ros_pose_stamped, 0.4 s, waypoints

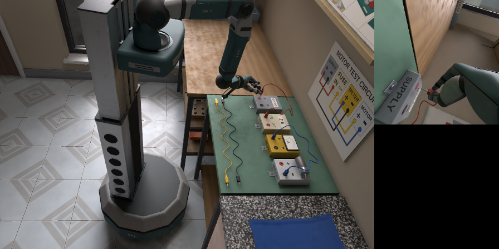R 538 286 888, 91 -8 -42, 12 99 8, 0, tips 15 35 124, 16 56 125, 6 44 63. Base. Camera 303 -863 1762, -7 68 -73, 98 19 8
pose: {position: {x: 0.5381, y: 0.2862, z: 0.8883}, orientation: {x: 0.072, y: 0.838, z: -0.002, w: 0.541}}
gripper: {position: 0.0003}
thumb: {thumb_x: 0.0152, thumb_y: 0.0346, thumb_z: 0.1239}
index: {index_x: 0.0161, index_y: 0.0558, index_z: 0.1253}
middle: {middle_x: 0.0064, middle_y: 0.0441, middle_z: 0.0631}
base: {forward: 0.0000, left: 0.0000, turn_left: 0.000}

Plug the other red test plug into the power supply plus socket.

pose: {position: {x: 0.5391, y: 0.2864, z: 0.8842}, orientation: {x: 0.070, y: 0.838, z: -0.005, w: 0.541}}
gripper: {position: 0.0000}
thumb: {thumb_x: 0.0192, thumb_y: 0.0649, thumb_z: 0.1103}
index: {index_x: 0.0225, index_y: 0.0268, index_z: 0.1103}
middle: {middle_x: 0.0063, middle_y: 0.0441, middle_z: 0.0628}
